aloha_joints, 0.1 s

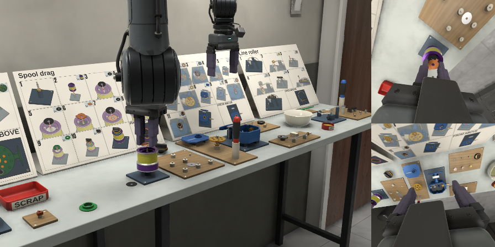R joints 84 62 -110 115 -67 -13 141, 379 -320 1033, 0 0 -100, 0 -100 0, 94. L joints -18 10 -29 113 -17 -92 -18, 255 86 904, 0 0 -100, -91 -41 0, 26. Torso joints 619. Camera -637 734 1254, 72 -64 -27, -66 -75 0
[-0.321, 0.177, -0.513, 1.964, -0.298, -1.598, -0.312, 0.28, 1.463, 1.078, -1.926, 2.003, -1.178, -0.229, 2.459, 1.00, 0.619]

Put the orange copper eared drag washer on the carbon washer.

[-0.319, 0.173, -0.510, 1.954, -0.298, -1.594, -0.316, 0.25, 1.464, 1.078, -1.926, 2.003, -1.178, -0.229, 2.459, 1.00, 0.619]
